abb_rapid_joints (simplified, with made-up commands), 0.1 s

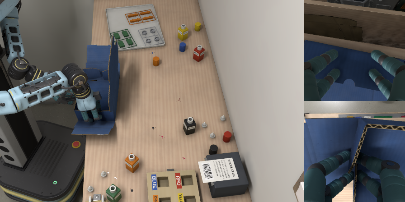R joints 24 23 -59 92 27 -77 -57, 417 -71 857, 17 7 -98, -38 93 0, 0, tips 18 -13 132, 19 4 127, -19 8 130, -19 -6 128. L joints -29 -5 -49 85 -88 -60 17, 290 5 856, 81 19 -55, -34 93 -17, 51, tips 18 34 131, 19 -34 131, -19 -33 131, -19 34 131. Torso joints 863. Base. Camera 869 -771 1903, -20 61 -77, 95 31 0
T_ROB_R: MoveAbsJ [24.2,23.2,-59.5,92.3,27.0,-77.1,-57.3], v10, fine, tool0;
T_ROB_R: g_MoveTo 0.2;
T_ROB_R: Set_thumb [18.3,-12.6,131.7];
T_ROB_R: Set_index [18.6,3.8,127.4];
T_ROB_R: Set_middle [-18.6,8.5,130.2];
T_ROB_R: Set_ring [-18.6,-6.0,128.2];
T_ROB_L: MoveAbsJ [-29.2,-4.8,-48.5,85.0,-88.3,-59.8,17.1], v10, fine, tool0;
T_ROB_L: g_MoveTo 51.3;
T_ROB_L: Set_thumb [18.3,33.9,131.0];
T_ROB_L: Set_index [18.6,-33.5,130.9];
T_ROB_L: Set_middle [-18.6,-32.6,130.7];
T_ROB_L: Set_ring [-18.6,33.7,131.2];
Set_torso [862.6];
Set_base [0.0,0.0,0.0];

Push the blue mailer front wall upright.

T_ROB_R: MoveAbsJ [24.3,23.0,-59.6,91.7,27.2,-77.1,-57.5], v30, fine, tool0;
T_ROB_R: g_MoveTo 0.4;
T_ROB_R: Set_thumb [18.8,5.6,124.2];
T_ROB_R: Set_index [18.6,-4.1,125.5];
T_ROB_R: Set_middle [-18.6,-1.6,125.9];
T_ROB_R: Set_ring [-18.6,2.2,126.5];
T_ROB_L: MoveAbsJ [-29.1,-5.0,-48.4,85.0,-88.2,-59.8,17.0], v10, fine, tool0;
T_ROB_L: g_MoveTo 51.6;
T_ROB_L: Set_thumb [18.2,33.9,130.6];
T_ROB_L: Set_index [18.6,-34.3,131.2];
T_ROB_L: Set_middle [-18.6,-37.3,131.5];
Set_base [-0.1,-0.2,0.0];
